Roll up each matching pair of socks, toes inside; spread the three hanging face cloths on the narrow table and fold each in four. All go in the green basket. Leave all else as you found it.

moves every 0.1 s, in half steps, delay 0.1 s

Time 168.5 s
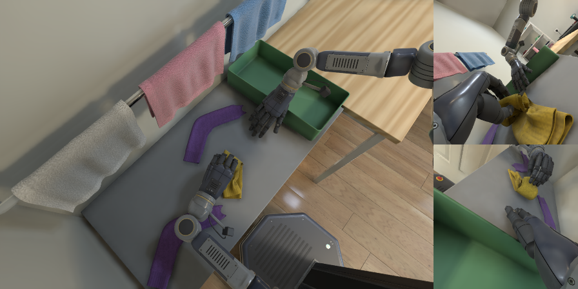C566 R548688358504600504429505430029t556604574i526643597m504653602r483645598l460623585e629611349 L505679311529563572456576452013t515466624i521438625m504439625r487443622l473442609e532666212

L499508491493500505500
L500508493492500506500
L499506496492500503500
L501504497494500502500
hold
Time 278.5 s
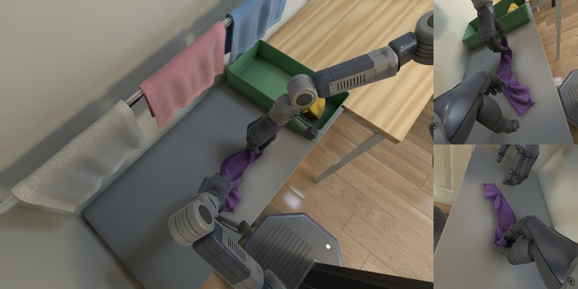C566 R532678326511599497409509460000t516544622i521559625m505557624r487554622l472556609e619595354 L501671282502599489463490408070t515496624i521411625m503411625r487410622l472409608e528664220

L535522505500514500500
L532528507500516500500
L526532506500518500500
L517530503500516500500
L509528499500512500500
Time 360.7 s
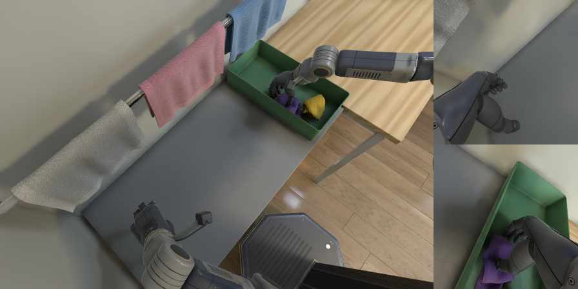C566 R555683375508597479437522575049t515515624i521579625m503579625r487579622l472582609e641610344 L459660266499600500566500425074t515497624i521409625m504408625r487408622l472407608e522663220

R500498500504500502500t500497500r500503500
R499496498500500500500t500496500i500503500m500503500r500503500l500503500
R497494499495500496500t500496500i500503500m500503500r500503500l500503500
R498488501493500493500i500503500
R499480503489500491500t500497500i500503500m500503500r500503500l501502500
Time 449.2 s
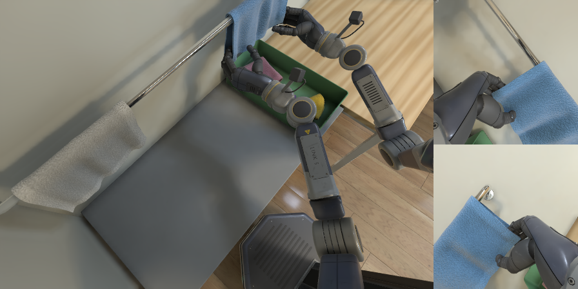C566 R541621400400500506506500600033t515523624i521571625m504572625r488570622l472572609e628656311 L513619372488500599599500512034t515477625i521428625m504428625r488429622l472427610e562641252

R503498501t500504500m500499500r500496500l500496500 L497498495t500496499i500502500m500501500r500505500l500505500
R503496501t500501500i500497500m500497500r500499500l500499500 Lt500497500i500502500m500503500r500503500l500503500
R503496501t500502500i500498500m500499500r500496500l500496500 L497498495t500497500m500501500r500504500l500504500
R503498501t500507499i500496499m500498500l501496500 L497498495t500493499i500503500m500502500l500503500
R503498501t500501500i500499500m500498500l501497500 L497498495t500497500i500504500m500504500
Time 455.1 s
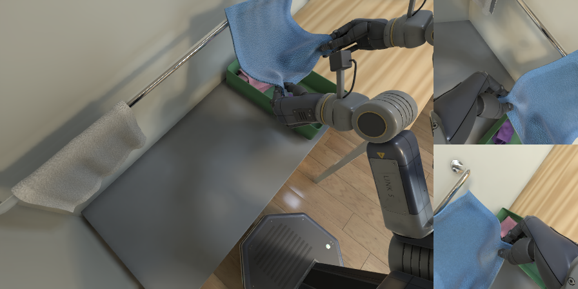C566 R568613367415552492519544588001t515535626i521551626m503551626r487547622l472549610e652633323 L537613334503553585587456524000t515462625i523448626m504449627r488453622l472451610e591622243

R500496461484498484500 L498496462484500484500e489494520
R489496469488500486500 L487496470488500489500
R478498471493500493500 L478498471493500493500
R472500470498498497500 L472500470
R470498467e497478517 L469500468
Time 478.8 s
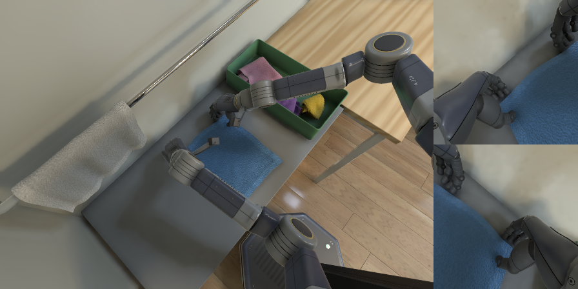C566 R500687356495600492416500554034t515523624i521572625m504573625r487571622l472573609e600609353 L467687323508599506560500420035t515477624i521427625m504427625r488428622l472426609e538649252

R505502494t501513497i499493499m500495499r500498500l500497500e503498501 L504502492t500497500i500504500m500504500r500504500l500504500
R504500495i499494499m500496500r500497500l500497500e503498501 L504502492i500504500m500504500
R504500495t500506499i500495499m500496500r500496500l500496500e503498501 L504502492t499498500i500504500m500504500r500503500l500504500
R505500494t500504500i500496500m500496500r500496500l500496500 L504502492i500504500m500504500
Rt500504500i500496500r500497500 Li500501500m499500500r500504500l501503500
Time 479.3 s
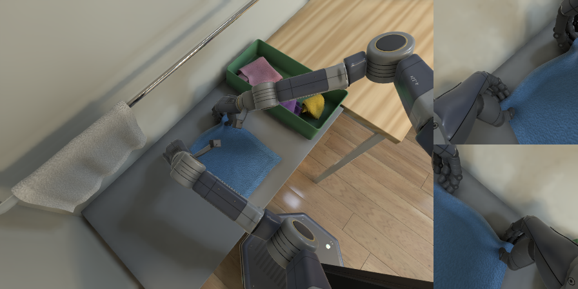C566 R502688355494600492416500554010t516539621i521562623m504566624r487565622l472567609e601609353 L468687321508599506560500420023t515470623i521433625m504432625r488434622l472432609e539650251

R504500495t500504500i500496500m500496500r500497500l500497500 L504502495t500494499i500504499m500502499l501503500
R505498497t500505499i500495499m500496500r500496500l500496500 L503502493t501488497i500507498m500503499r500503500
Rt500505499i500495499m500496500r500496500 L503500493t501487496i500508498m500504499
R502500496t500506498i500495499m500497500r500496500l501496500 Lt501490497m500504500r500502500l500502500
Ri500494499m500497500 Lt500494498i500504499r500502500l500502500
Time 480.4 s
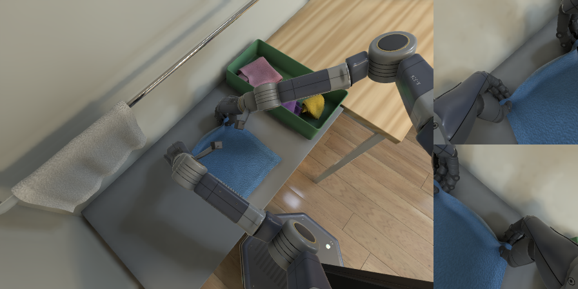C566 R503688355494600492416500555003t517541622i521559624m504559624r487557622l472559609e602609353 L469687320508599506559500420004t516458621i521440624m504438624r488441622l473439609e540650250

L499498498t500494498l500501500
Rl500499500 Li500506498m500503499r500502500
R502498499i500492498m500497500r500499500 L501498497l500501500
Lt501493498m500503499l500501500
Rt500509497
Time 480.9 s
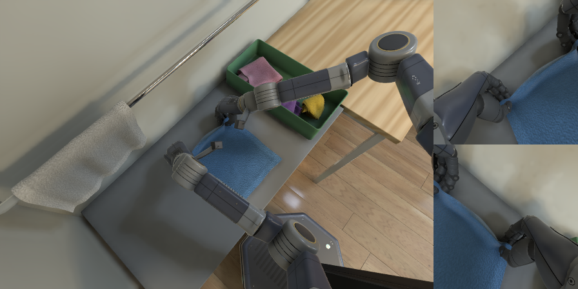C566 R503687355494600492416500555003t517541622i521559625m504558625r487555622l472557609e602609353 L469687320508599506559500420003t516458621i521441624m504439625r488443622l473441609e540650250

R501500497i500492497m501497499r500499500l500499500
Rt500510497 Lm501504499r500501500l500501500
hold
R502496496m500496499 L501496497
R502492496i499491497r500499500l500499500 L502490496501500502500i500507499
R503486493501500502500 L505484494t500493497i500507498
R506478491t500510496 L509480492t500492497
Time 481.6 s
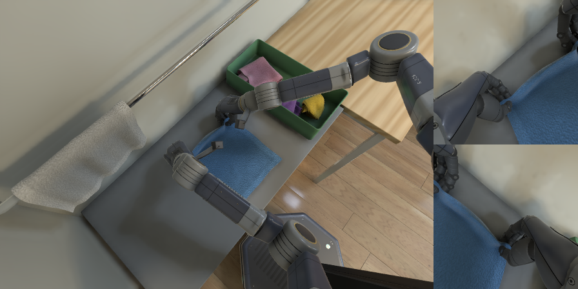C566 R503686354494600492416499554002t517541622i521559625m504558625r487554622l472556609e603609353 L470685320508600506559500420002t516458622i521441625m505440625r488444622l472442609e541650250

R511470488502500503500 L511472488504500502500i499507498m500504499r500501500l500501500
R514464485503500505500i500490497 L515466483505500504500
R518462480503500505500e524484503 L520464479504500502500
R521462478503500505500 L524462479504500502500t501491497i500508498r500501500l500501500
R525466476503500505500t500511496r500499500l500499500 L525466476505500504500
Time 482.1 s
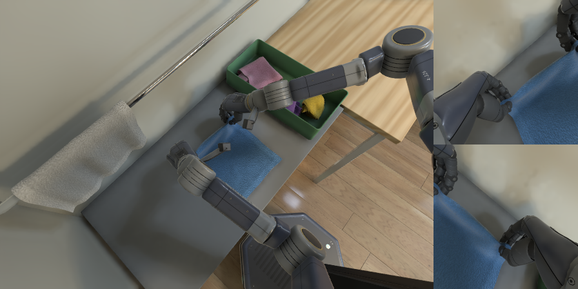C566 R508677350490599495416494554002t517541622i521559625m504558625r487554622l472556609e610605354 L474676316505599510560505420002t516458622i520441625m504440625r488445622l472443609e545653246

R525470473503500505500m500496499 L527470472505500504500i500508497m500504498e521510478
R530472470503500505500 L532472469506500501500t500490496m500505498r500501500l500501500
R533474467503500505500m500496498 L537474465506500501500
R536480464503500505500m500496498 L537480462505500504500
R537484462503500505500e535506491 L539486461505500504500
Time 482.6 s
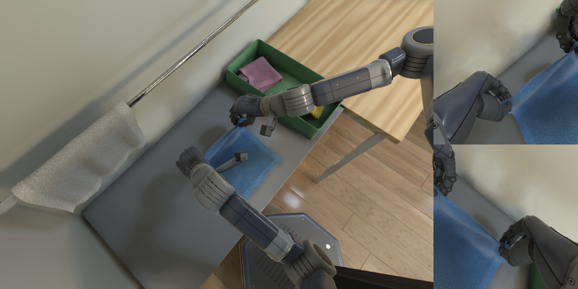C566 R517669342484599498417488554002t517541623i521559625m504557625r487553622l472555609e620607352 L485669307501599515559512420002t516458622i521441625m504441625r488446622l472444609e550658235

R537492462503500505500 L541494460505500504500
R538502464503500505500 L541502460505500504500
R537512462503500505500 L539512461504500502500
R537518462503500505500 L539518461504500502500
R534522465503500505500e536532475 L537520465505500504500
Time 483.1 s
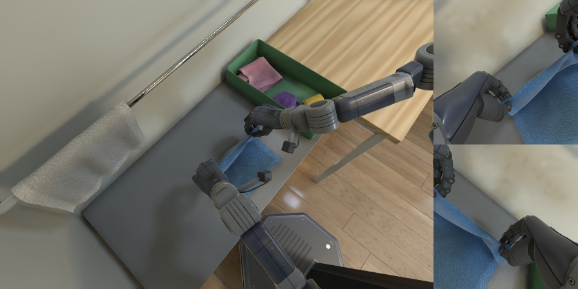C566 R528671332479598502418481554002t517541622i521559625m504557625r487553622l472555609e632615347 L496671297497598520559518421002t516458622i521441625m504441625r488446622l472444609e545665210

R530524470503500505500t500511496 L532522469505500504500
R527524472 L529524471504500502500e406492405
R524524474501498502500 L525526473503500501500e430484426
R523524480 L525526476e450482445
R521526481501500502500 L523526480503500501500e460484455
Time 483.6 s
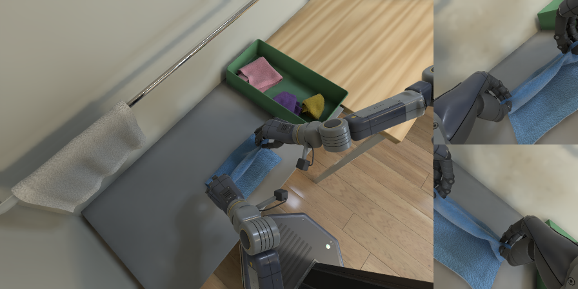C566 R534678326477597503418478553002t517541622i521559626m504557625r487553622l472555609e641621340 L503677291495597523558521422002t516458622i521441625m504441625r488446622l472444609e524663186

R516524484 L518526483e468486464
R513522487 L513522484
R510518490 L509518489
R507514493 L507514493
R504510495 L505510494
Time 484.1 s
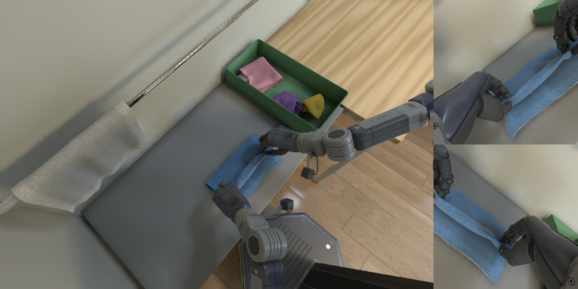C566 R537683323476597503418478553002t517541622i521559626m504557625r487553622l472555609e644626335 L506683288495597524558522422002t516458622i521441625m504441625r488446622l472444609e518660179

R502506496 L502506496
hold
L502500499
hold
R502500499501500502500
hold
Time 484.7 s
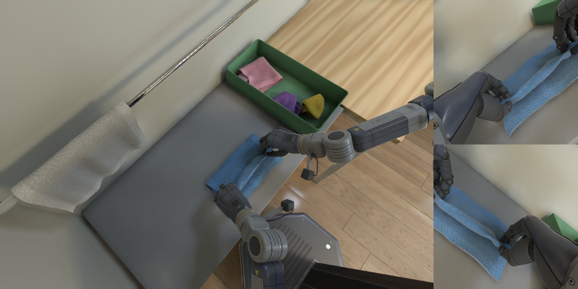C566 R537684323475597504418477553002t517541622i521559626m504557625r487553622l472555609e645627334 L507684288495597524558522422002t516458622i521441625m504441625r488446622l472444609e517660178

hold
R501498497
R501498497499500498500 L501498497
R502498496t499507498i499492498m500497499r500501500l500501500 L502498496499500498500t500491497
R504498495498500497500t499498500i499498499m500501500r500506500l500506500 L504500495496500498500t500492497m500504498
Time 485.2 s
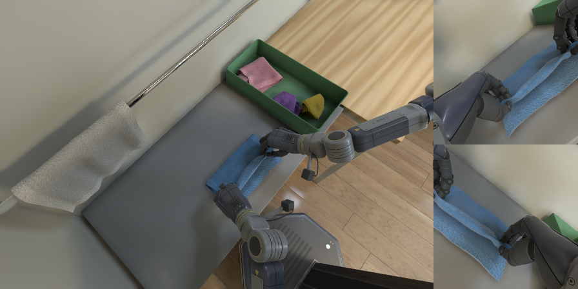C566 R538684323476597503418478553002t517541623i521559626m504557625r487553622l472555609e645626335 L507684287495597523558521422002t516458622i521441625m504441625r488446622l472444609e518660178

R504498495499500496500t498492501i500501499m500503500r500508500l499508500 L504498495496500498500t500496499i500506498m500503499r500498500l500498500
R504498495499500496500t498491501i500503499m500504500r500508500l500506500 L504498495t499505501i500500499m500499499r500493500l500493500
R504498495498500497500t498489501i500506500m500506500r500507500l500507500 L504498495496500498500t499512502i500495500m500496500r500491500l500492500
R504498495498500497500t499493501r500505500l501505500 L504498495495500496500t499512502r500492500l500492500
R504498495498500497500t500494500i500505500m500506500r500506500l501507500 L505498497t499513502i500492501m500493501r500492500l500492500
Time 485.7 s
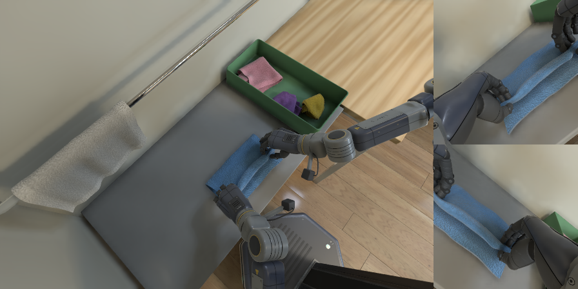C566 R539684322480598501417483554021t515528624i521565625m504564625r487564622l472566609e643625336 L508684286498598519559517421017t515469624i521437625m504437625r488437622l472435609e519661180

R502496496498500497500t500497500i500504500 L504498495496500498500t500506501i500496501m500496501r500495500l500495500
R504496495498500497500t500495500i500505500m500505500r500506500l500506500 L504496495t500506500i500494500m500494500r500493500l500493500
R504496495498500497500m500504500r500504500 L505496497498500497500t500502500i500498500m500498500r500497500l500497500
R502496496498500497500t500494500i500506500m500506500r500506500l500506500 L502496496t500506500i500494500m500494500r500494500l500493500
R502496496498500497500t500496500i500504500m500504500r500503500l500504500 L502494496496500498500t500503500i500497500m500497500r500498500l500497500
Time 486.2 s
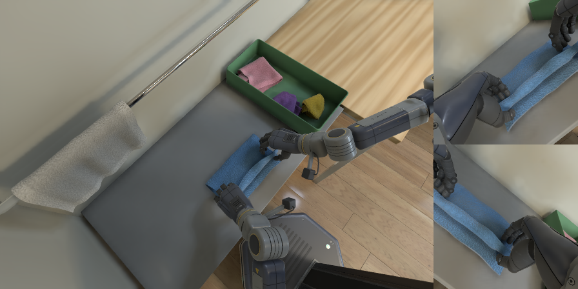C566 R540683321483599499417486554033t514523624i521571625m504571625r487571622l472573609e642623338 L509683286500599517559514421030t515476625i521431625m504431626r488429622l472428609e520662181

R502494496498500497500t501494500i500506500m500506500r500506500l500506500 L502494496t500507500i500493500m500493500r500493500l500493500
R502492499498500497500m500503500r500503500l500503500 L502494499496500498500t500503500i500498500m500498500r500498500l500498500
R502488499497500495500t500494500i500506500m500506500r500506500l500506500 L500488500495500496500t500507500i500493500m500493500r500493500l501494500
R500480500494500492500t500496500i500503500m500503500r500503500l500503500 L500480500492500496500t500503500i500497500m500497500r500498500l500498500
R499468498493500490500t500494500i500505500m500506500r500506500l500506500 L500468500491500494500t500507500i500493500m500493500r500493500l501495500
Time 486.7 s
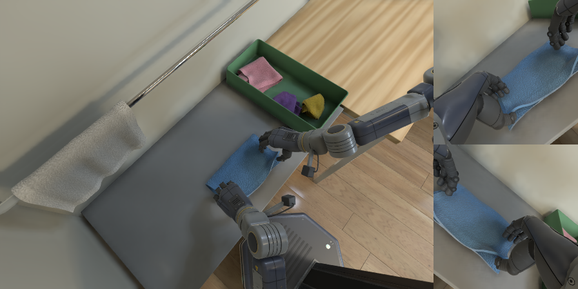C566 R540681321488599495417492555048t515515624i521578625m504578625r487579622l472581610e639619342 L509680285503599512560508420046t515484624i521422626m504422626r488422622l473420609e525664186

R497460499495500489500t500496500i500504500 L499460498490500492500l500496500
R496458505494500487500e472448534 L493458500489500491500l500496500
R497460509492500488500e473442528 L489460502487500492500
R495462513492500488500 L486464505488500493500l500499500e583490608
R492466517493500490500 L482468505491500494500
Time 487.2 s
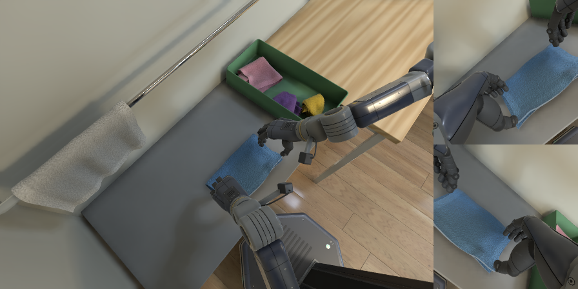C566 R539670323499599489416506555056t515511624i521582625m504582625r487583622l472585610e632605349 L507669286511599502560495420055t515488625i521418626m504418626r488417622l472416609e545665211

R494474516495500493500 L482474502494500495500
R497482509497500495500 L487480502495500496500
R497490502 L493490500
R499496498
hold
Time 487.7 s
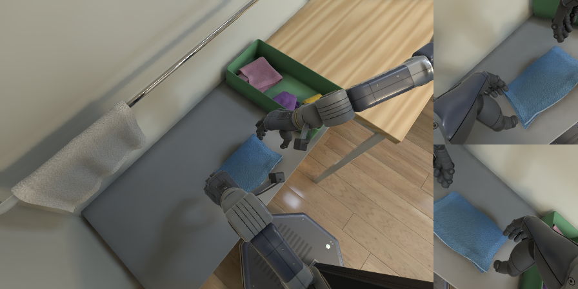C566 R538666326503599486417510554056t515511624i521582625m504582625r487583622l472585610e630600351 L504665287514599498559489420055t515489624i521418626m504418626r488417622l472415609e550662224

R501498497
L499498496
R497498495500496500500 L493498493
R493498493501490502500m500499500l500499500 L486498490501500502500
R489500488501484502500 L475496485
R487500485501478502500t500501500i500499500r500499500 L466496482504500502500
R482500484501472502500 L462494480
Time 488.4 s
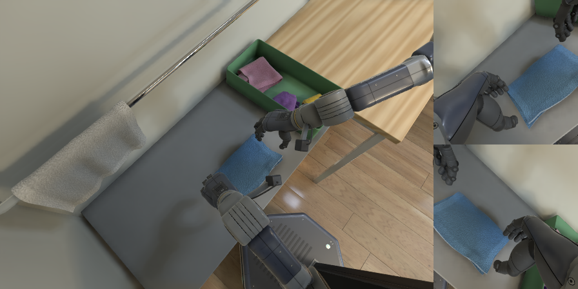C566 R536666324504599487411509544055t515511624i521582625m504582625r487583622l472584610e629599351 L499665284513599499560491420055t515489624i521418626m504418626r488417622l472415609e549662224

R478500479501470502500l500499500e474482508 L458494478504500502500
R477500477501470502500i500499500 L458494478504500502500
R477500477501468502500t500501500r500499500 L458494478502500503500
R476500475501468502500t500506500i500497500m500499500 L461494478502500503500
R475500474501470502500t500501500i500499500m501500500r500499500l500499500 L464494479504500502500e492494520
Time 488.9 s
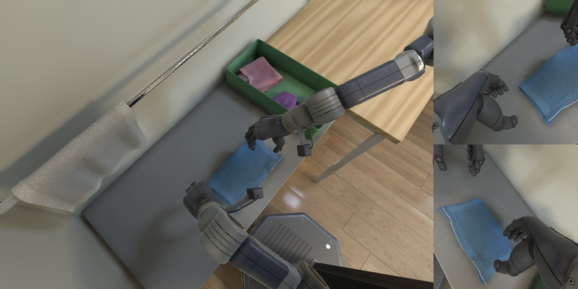C566 R530666318506599490402508515052t515513624i521580625m504581625r487581622l472583610e621595354 L487663279511599502560495420055t515489624i521418626m504418626r488417622l472415609e545662228

R474502472501470502500t500504500i500497500m500498500 L465494480505500504500e492494520
R472502473502468503500t500499500i500500501r500499500 L466494482505500504500
R474500472501468504500i500500501 L469494483
R472502470501470502500i500501500 L470494484504500502500r500501500
R470504470501470502500e452494504 L470494484
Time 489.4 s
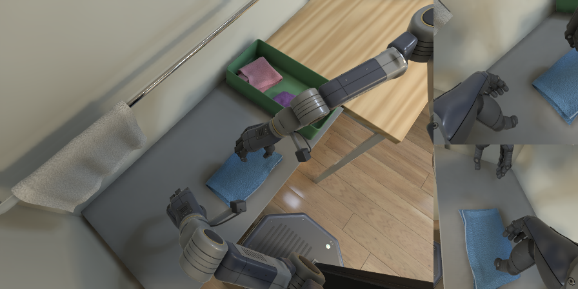C566 R523667312507599492401506488050t515515624i521579626m504580625r487580622l472582610e611594355 L479662275509599505560499420055t515489624i521418626m504418626r488417622l472415609e542660233

R466506465500468500500i500500499r500499500 L472494483t500499500m500501500r500502500l500502500
R463512460500468500500 L473494485t501494500i500503500m500502500r500501500
R458518456498470501500 L471494486t500497500r500502500l500502500
R456524453498470501500 L473494485t500495500i500503500m500502500
R456528453501468502500e433530487 L474492486t500501500i500501500r500502500l500502500
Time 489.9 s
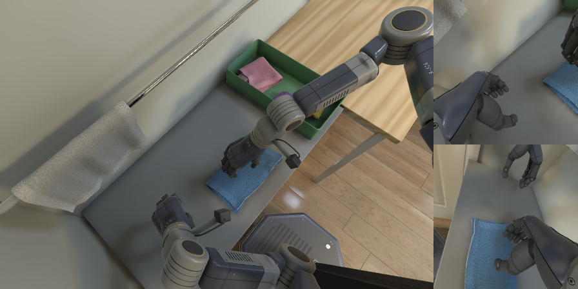C566 R512670301508599494409505459050t515515624i521579625m504580625r487580622l472582610e594598354 L470660271508599506560500420050t515485625i521421626m504420626r488419622l472418609e537658238

R457528454501468502500e435530484 L477494487t500496499i500502499m500502499
R462530458500470500500t500501500l500499500e439538479 L479494487t500501500i500501500m500501500r500502500l500502500
R470530467500470500500t500501500e451540478 L484494491t500496500i500502500m500502500
R477528477501470502500t500500501e461536478 L488496493t500501500r500502500l500501500
R488526486499476503500t500499500e477530484 Lt500496500i500502500
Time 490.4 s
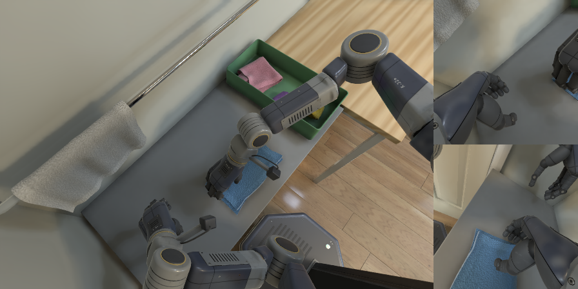C566 R502679291510599497425506434049t515515624i521579625m504580625r487580622l472581610e579608348 L464659268508599506560500420045t515482624i521423625m504422625r488422622l472420609e532656242

R497524492498486501500 Lt500501500i499500500
R501520497500494500500i500499500 L502498499i500499500
R502518499 Li500499500
R503518501t500501500
R502516499
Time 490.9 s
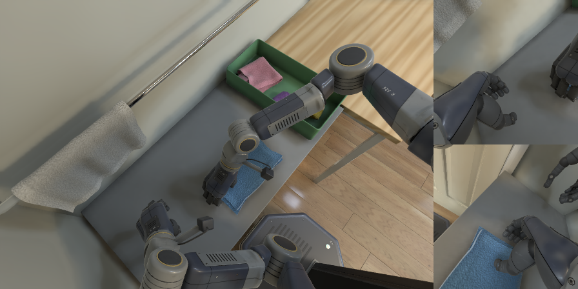C566 R501685289510599498432505427050t515514624i521579625m504580625r487580622l472581610e577612346 L464659268508599506560500420045t515483624i521423625m504423625r488423622l472420609e532656243

R500510500
R502506499
R502506499
Rm500499500
hold
Rm501500501
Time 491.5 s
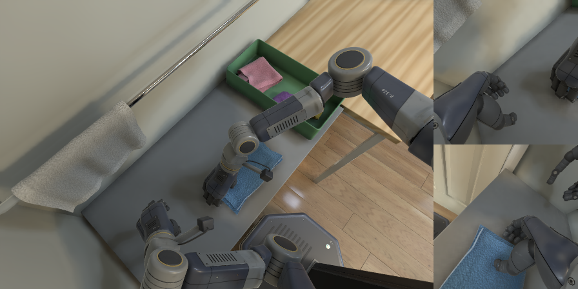C566 R501687289510600498432505427050t515514624i521579625m504579625r487580622l472581610e577613346 L464659268508599506560500420045t515483624i521423625m504423625r488423622l472420609e532656243

Rt500504500i500498500m501498500r500498500l500498500
R507506503t500505500m500499500r500494500l500495500
R509506506t500511499i500495500m500498500l500495500
R509506506t501516498i500493500m500496500r500495500l500496500
R509506506498500501500t501517497i500491499m500495500l500497500
R508506504t501515497i500492499m500494499r500496500l500496500
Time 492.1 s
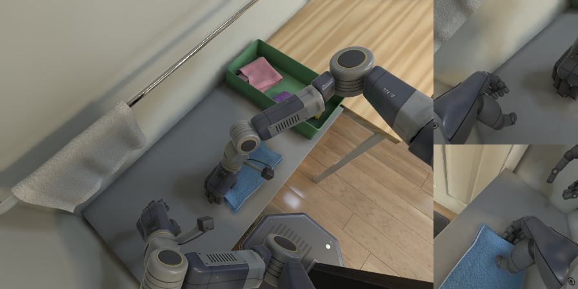C566 R502687291509600498432505427032t516526623i521571625m504575625r487573622l472575610e579614347 L464659268508599506560500420045t515483624i521423625m504423625r488423622l472420609e532656243

R508504504t500512498i500493499m500494500r500495500l500495500
R508504504i500495499m500495499r500495500l500495500
R508504502t500506499i500495499m500495500r500495500l500495500
R507504500t500506499i500494499m500495500r500495500l500495500
R507504503
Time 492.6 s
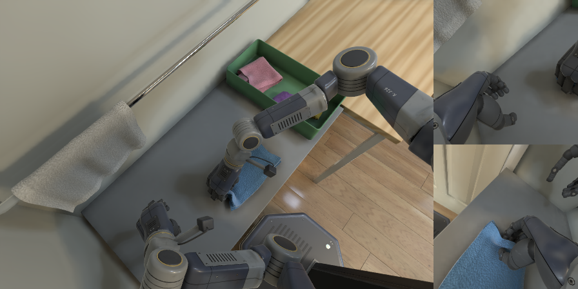C566 R503687292509600497432504427014t516537621i521564624m504567624r487566622l472568610e581614347 L464659268508599506560500420045t515483624i521423625m504423625r488423622l472420609e532656243

R507502503498500501500t500506499i500495500m500497500r500497500l500497500
R507502503i500495499m500497499r500497500l500497500
Rt500505499i500494499m500497500r500497500l500497500
R504504502t499505499m500496500r500496500l500497500
Ri499494499
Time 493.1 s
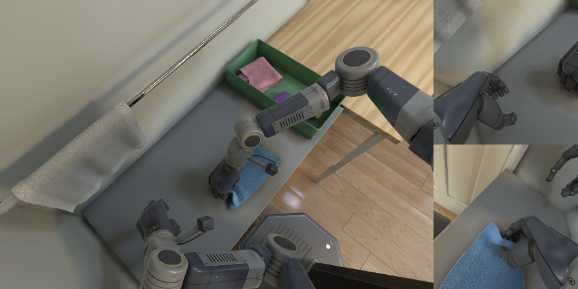C566 R504687293508600496432503427007t517540621i521562624m504563625r487561622l472563610e583615347 L464659268508599506560500420045t515483624i521423625m504423625r488423622l472420609e532656243

R504504502t499506498i499493498m500496499l500498500
R504504502501500502500t499507498r500498499l500498500
Ri500492498m500496499l500498500
R503504501500500500500r500498500
Rl500499500
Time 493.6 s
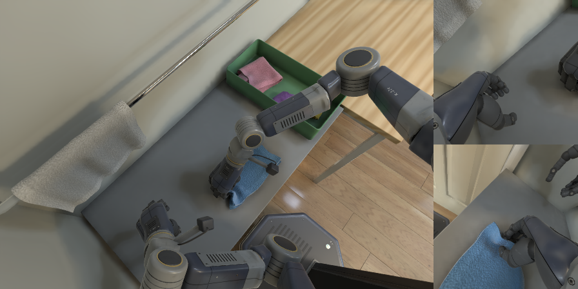C566 R504687293508600496431502427006t517541622i521561625m504561625r487559622l472560610e583615348 L464659268508599506560500420045t515483624i521423625m504423625r488423622l472420609e532656243

Rt499508498i500492498r500498500l500498500
Rm500496499
R504502502i500491498
Rt499509497m500495499r500498500l500499500e498494501
Ri500490497l500499500
Rt499510496m500495498r500498500l500498500
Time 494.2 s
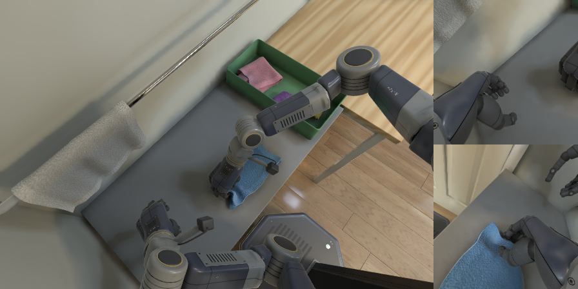C566 R504687293508600496431502427004t517541622i521560625m504560625r487556622l472557610e583614348 L464659268508599506560500420045t515483624i521423625m504423625r488423622l472420609e532656243

R504504499i499490497r500498500
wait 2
R503500501500500500500
R503498501498500501500
R506492501497502502500
R508484504498502504500
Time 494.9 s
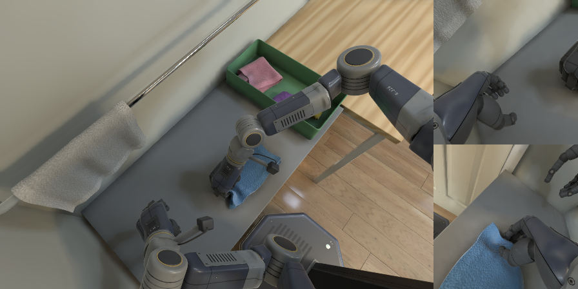C566 R504686293507600494431501428004t517541622i521560625m504559625r487554622l472556610e585614348 L464659268508599506560500420045t515483624i521423625m504423625r488423622l472420609e532656243

R509476506496502505500i500490497
R510472508495502506500m501496499
R514468510493500507500
R517464515493500507500t500511496l500499500
R520466518493500507500m500496498r500499500
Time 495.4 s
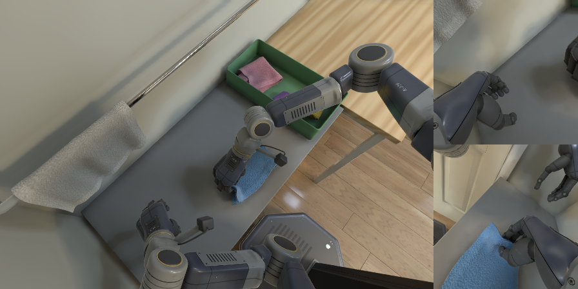C566 R507678296501599489430493429003t517541622i521560626m504558625r487554622l472556610e594615350 L464659268508599506560500420045t515483624i521423625m504423625r488423622l472420609e532656243

R522472521493500507500i499490496e542502505
R525476522491500508500e546504503
R526480524491500508500e549514498
R527484525493500507500e549520493
R526488524493500507500e540518492
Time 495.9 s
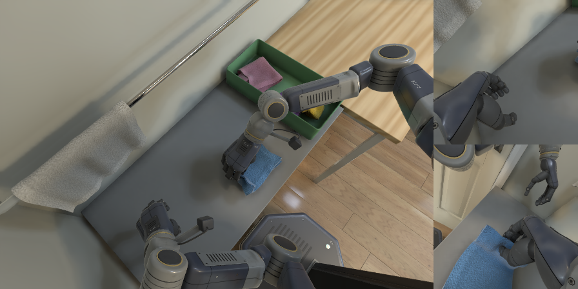C566 R514672303493598482431482430003t517541622i520560626m504559625r487553622l472555610e607617351 L464659268508599506560500420045t515483624i521423625m504423625r488423622l472420609e532656243

R520492518493500505500
R514496510497498502500
R508498504498498501500
hold
hold
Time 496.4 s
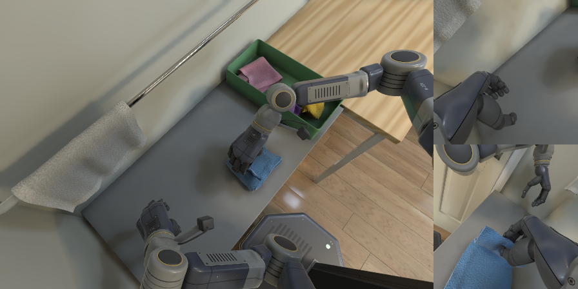C566 R517671306490597478432477430003t517542622i520560626m504559625r487553622l472555610e612619350 L464659268508599506560500420045t515483624i521423625m504423625r488423622l472420609e532656243

hold
hold
hold
hold
R505502504498502501500
R511504509498502504500
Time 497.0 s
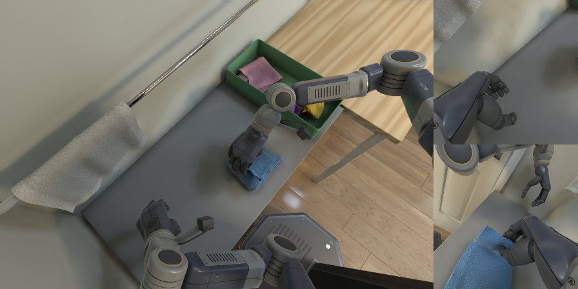C566 R517671306490597478432477430003t517542622i520560626m504559625r487553622l472555610e613620349 L464659268508599506560500420045t515483624i521423625m504423625r488423622l472420609e532656243

R518506516496500505500
R522506519495498506500
R526510524493500507500
R526512524491500508500e532520483
R525514522493500507500e526518485
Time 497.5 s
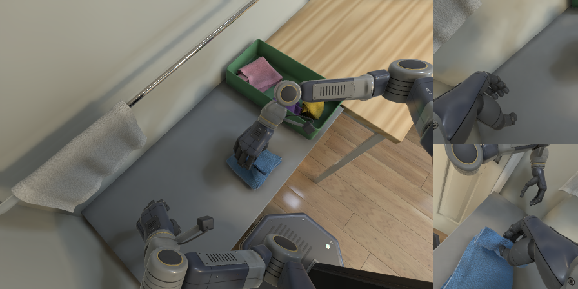C566 R522673312485595473433470432003t517542622i520560626m504559625r487553622l472555610e622625345 L464659268508599506560500420045t515483624i521423625m504423625r488423622l472420609e532656243

R521518520495500503500
R518518516497500502500
R517520515498500504500
R515520511
R511518509498500501500
